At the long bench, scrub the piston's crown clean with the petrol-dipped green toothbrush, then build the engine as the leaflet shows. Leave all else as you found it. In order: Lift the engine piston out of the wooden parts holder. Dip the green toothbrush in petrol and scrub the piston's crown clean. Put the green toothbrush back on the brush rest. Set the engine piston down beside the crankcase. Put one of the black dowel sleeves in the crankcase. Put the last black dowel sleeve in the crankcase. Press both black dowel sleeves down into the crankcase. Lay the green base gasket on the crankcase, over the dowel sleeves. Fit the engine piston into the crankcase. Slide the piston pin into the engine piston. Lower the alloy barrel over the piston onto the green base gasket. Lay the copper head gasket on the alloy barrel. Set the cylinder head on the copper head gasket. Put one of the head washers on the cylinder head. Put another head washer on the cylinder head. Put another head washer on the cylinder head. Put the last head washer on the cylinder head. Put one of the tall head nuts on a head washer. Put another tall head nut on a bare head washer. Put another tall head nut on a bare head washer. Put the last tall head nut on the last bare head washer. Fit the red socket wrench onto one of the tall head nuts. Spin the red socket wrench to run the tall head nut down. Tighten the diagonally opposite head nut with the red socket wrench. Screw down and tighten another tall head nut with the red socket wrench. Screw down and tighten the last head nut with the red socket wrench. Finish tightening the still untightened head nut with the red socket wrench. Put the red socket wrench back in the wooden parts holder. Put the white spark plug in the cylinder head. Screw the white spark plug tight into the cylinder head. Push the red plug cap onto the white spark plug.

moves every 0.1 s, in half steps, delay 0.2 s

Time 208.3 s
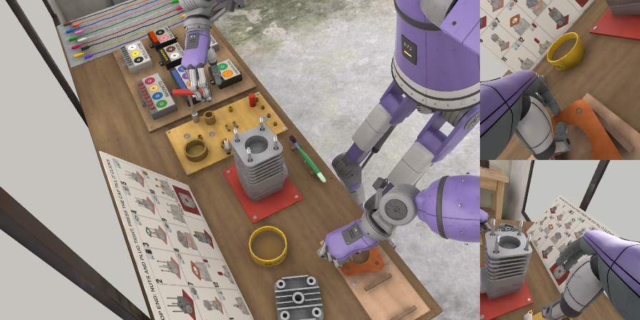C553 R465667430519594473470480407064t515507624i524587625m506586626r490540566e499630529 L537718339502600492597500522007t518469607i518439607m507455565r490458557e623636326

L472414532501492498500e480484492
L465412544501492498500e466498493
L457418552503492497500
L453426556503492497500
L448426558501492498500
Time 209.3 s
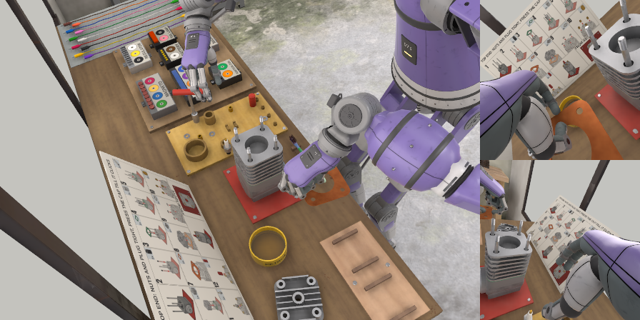C553 R465667430519595473470480407064t515507624i524587625m506586626r490540566e499630529 L513678366505600495593497535007t518469607i518439607m507455565r490458557e590641326

L429452566503492499500
L426458565503492499500
L425466562501492498500
L423480555501494498500
L427494546502494501500e436486551
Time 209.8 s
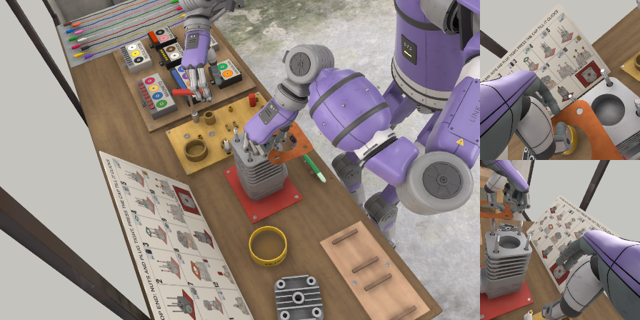C553 R465667430519595473470480407064t515507624i524587625m506586626r490540566e499630529 L495666383508600497590494543007t518469607i518439607m507455565r490458557e560640340

L448510526
L473522508500496500500
L490520498500498500500
hold
L500500500
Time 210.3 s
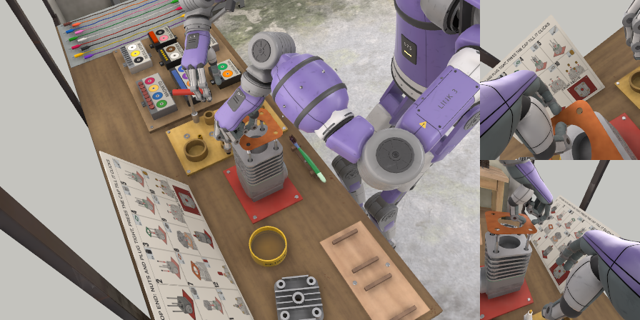C553 R465667430519594473470480407064t515507624i524587625m506586626r490540566e499630529 L483669389509600497589494546007t518469607i518439607m507455565r490458557e551639348

hold
hold
hold
L500506500502500496500
L500510500502498494500
L500508500
